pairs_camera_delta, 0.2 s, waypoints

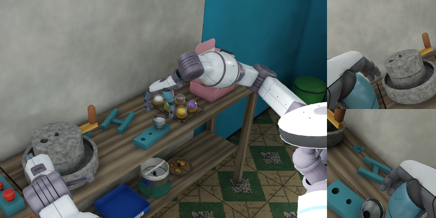R -15 6 1474, -2 84 54, -88 -27 39, 84, tips 21 6 154, 30 110 155, 6 110 155. L -327 213 1032, -10 52 85, 58 72 -38, 119, tips 21 14 152, 29 -130 153, 6 -130 155. Base. Camera 1722, 2 -84 -55

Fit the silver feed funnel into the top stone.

R: position x=-4 y=+17 z=+6 grip=-7 thumb thumb_x=+0 thumb_y=+2 thumb_z=+0 index index_x=+0 index_y=-4 index_z=+0 middle middle_x=+0 middle_y=-5 middle_z=+0 | L: position x=+0 y=+0 z=+0 thumb thumb_x=+0 thumb_y=+0 thumb_z=+0 index index_x=+0 index_y=-1 index_z=+0 middle middle_x=+0 middle_y=+0 middle_z=+0 | base forward=+0 left=+0 turn_left=+0.0
